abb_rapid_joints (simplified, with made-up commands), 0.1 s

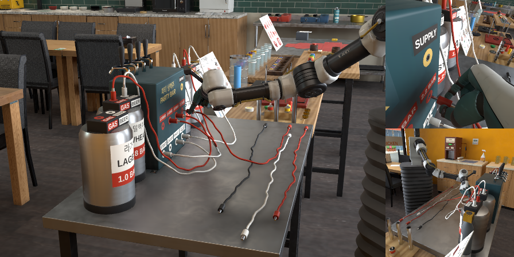R joints 12 52 61 -4 -76 130, 341 -793 154, 30 -45 -84, -67 -73 16, 5, tips 16 32 124, 16 58 125, 7 45 62, -10 43 56, -22 42 51. Torso joints 360. Base. Camera 1125 790 630, -42 -85 -30, -90 45 0
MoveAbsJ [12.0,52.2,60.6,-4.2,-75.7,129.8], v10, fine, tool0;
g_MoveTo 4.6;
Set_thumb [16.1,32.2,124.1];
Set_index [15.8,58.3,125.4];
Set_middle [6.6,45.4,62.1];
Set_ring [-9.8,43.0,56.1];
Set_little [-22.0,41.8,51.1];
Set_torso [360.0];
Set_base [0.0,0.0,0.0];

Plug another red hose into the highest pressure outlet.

MoveAbsJ [13.2,52.3,59.7,-3.1,-75.6,126.6], v50, fine, tool0;
g_MoveTo 0.0;
Set_thumb [16.5,40.5,122.0];
Set_index [16.9,50.4,123.0];
Set_middle [6.6,45.5,62.0];
Set_ring [-9.9,42.8,56.2];
Set_little [-21.7,41.8,51.1];
Set_base [0.0,0.1,0.0];
